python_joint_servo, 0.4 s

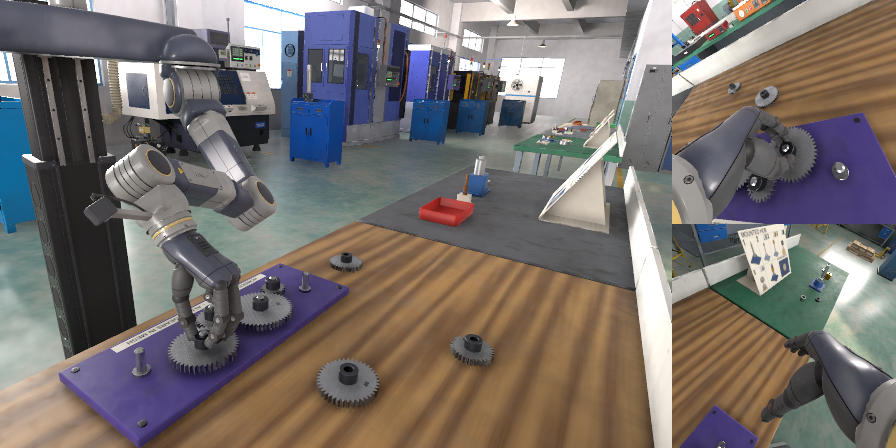R joints 52 95 -60 98 61 -115 109, 517 -302 300, 27 20 -94, 34 -93 -10, 96, tips 15 -12 123, 21 106 124, 4 106 125, -13 107 122, -28 104 102. L joints -6 47 -55 83 0 -98 87, 533 -46 47, 11 -16 -98, -88 -47 -2, 17, tips 14 -31 124, 23 -63 125, 6 -63 125, -10 -43 56, -22 -42 51. Torso joints 573. Base. Camera 973 -281 379, -62 71 -33, 74 67 5
right.servo_j([0.908, 1.666, -1.044, 1.712, 1.060, -2.010, 1.896])
right.gripper.move(0.096)
right.move_thumb(0.015, -0.012, 0.123)
right.move_index(0.021, 0.106, 0.124)
right.move_middle(0.004, 0.106, 0.125)
right.move_ring(-0.013, 0.107, 0.122)
right.move_little(-0.028, 0.104, 0.102)
left.servo_j([-0.099, 0.826, -0.956, 1.440, 0.006, -1.706, 1.511])
left.gripper.move(0.017)
left.move_thumb(0.014, -0.031, 0.124)
left.move_index(0.023, -0.063, 0.125)
left.move_middle(0.006, -0.063, 0.125)
left.move_ring(-0.010, -0.043, 0.056)
left.move_little(-0.022, -0.042, 0.051)
torso.move(0.573)
base.move(0.000, 0.000, 0.000)

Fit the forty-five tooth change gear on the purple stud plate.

right.servo_j([0.909, 1.666, -1.044, 1.712, 1.060, -2.010, 1.896])
left.servo_j([-0.103, 0.835, -0.947, 1.448, 0.010, -1.721, 1.505])
left.gripper.move(0.015)
left.move_thumb(0.014, -0.030, 0.124)
left.move_index(0.023, -0.064, 0.125)
left.move_middle(0.006, -0.064, 0.125)
left.move_ring(-0.011, -0.044, 0.055)
